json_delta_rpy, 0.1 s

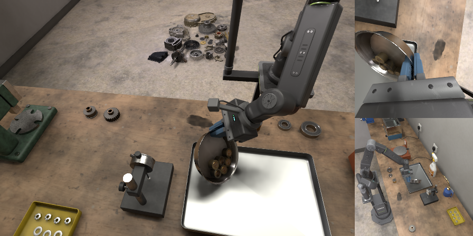R 372 -248 130, -3 -64 -77, -93 -26 26, 6. Camera 720 -260 628, -60 -17 -78, -18 98 -8

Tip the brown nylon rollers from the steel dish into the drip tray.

{"arm": {"position": {"x": 3.0, "y": 5.7, "z": 2.0}, "rotation": {"roll": -3.7, "pitch": 1.7, "yaw": -0.1}, "grip": 0.00}}
